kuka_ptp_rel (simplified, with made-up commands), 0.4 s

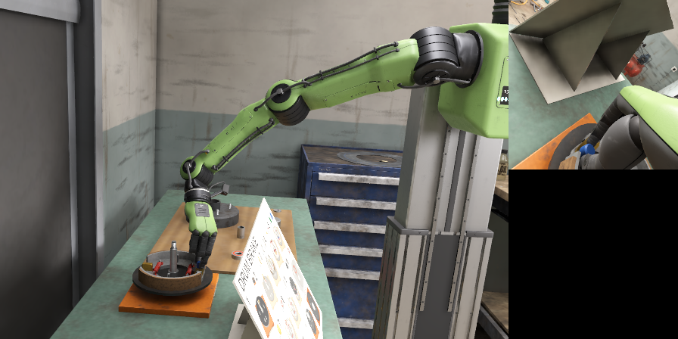R joints -52 60 36 59 42, 53 -659 904, 8 -12 -99, 96 28 4, 5, tips 15 32 124, 16 60 126, 6 44 68, -10 41 60. Torso joints 867. Base. Camera 1126 -637 1380, -97 8 -22, 7 100 6

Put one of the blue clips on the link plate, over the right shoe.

PTP_REL {A1 0.38, A2 -0.31, A3 -0.08, A4 -0.53, A5 0.24}
GRIP(0.0)
